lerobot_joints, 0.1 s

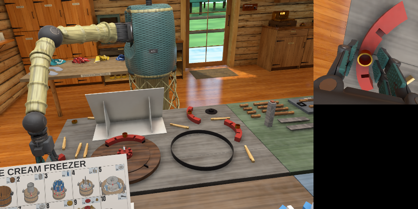R joints 102 40 30 63 -51 -51 2, 867 -553 36, 0 0 -100, -2 100 0, 44. Torso joints 746. Base. Camera 1705 -115 696, -90 7 -43, 10 99 -5
{"j1.pos": 101.6, "j2.pos": 40.5, "j3.pos": 30.3, "j4.pos": 62.7, "j5.pos": -50.9, "j6.pos": -51.4, "j7.pos": 1.8, "grip.pos": 39, "t1.pos": 746.4, "forward.pos": 0.0, "left.pos": 0.0, "turn_left.pos": 0.0}

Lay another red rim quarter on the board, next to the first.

{"j1.pos": 101.0, "j2.pos": 40.4, "j3.pos": 30.4, "j4.pos": 62.2, "j5.pos": -50.7, "j6.pos": -51.1, "j7.pos": 1.6, "grip.pos": 39, "t1.pos": 746.4, "forward.pos": 0.0, "left.pos": 0.0, "turn_left.pos": 0.0}
